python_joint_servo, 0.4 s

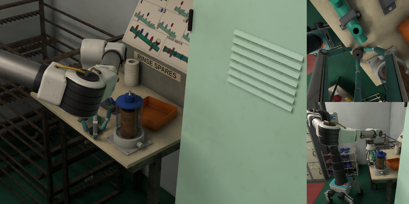R joints 73 36 -88 98 -107 82 -73, 476 -78 14, 0 1 -100, 71 -70 0, 46, tips 0 -30 199, 25 14 199, -25 15 199. Torso joints 360. Base. Camera 63 -1421 951, 36 78 -50, 92 -40 5
arm.servo_j([1.268, 0.636, -1.539, 1.712, -1.868, 1.436, -1.272])
arm.gripper.move(0.046)
arm.move_thumb(0.000, -0.030, 0.199)
arm.move_index(0.025, 0.014, 0.199)
arm.move_middle(-0.025, 0.015, 0.199)
torso.move(0.360)
base.move(0.000, 0.000, 0.000)

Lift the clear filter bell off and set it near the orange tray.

arm.servo_j([1.298, 0.644, -1.522, 1.738, -1.839, 1.471, -1.262])
arm.gripper.move(0.051)
arm.move_thumb(0.000, -0.032, 0.199)
arm.move_index(0.027, 0.016, 0.199)
arm.move_middle(-0.028, 0.016, 0.199)
